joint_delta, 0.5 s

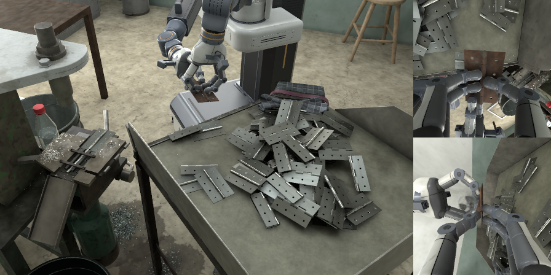R joints -53 82 221 99 -39 65, 429 580 161, -2 100 -2, 23 -1 -97, 0, tips 0 -9 146, 12 7 147, -12 7 146. L joints 53 104 177 9 -98 130, 444 628 164, 17 -2 -98, 98 2 17, 2, tips 0 11 130, 12 -8 131, -12 -8 131. Torso joints 412. Camera 778 1414 731, -31 -70 -65, -91 40 0

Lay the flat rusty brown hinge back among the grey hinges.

R500500500500500500525t500488499i500513499m500512501 L499500500500499502498t500491494i500509495m500508495
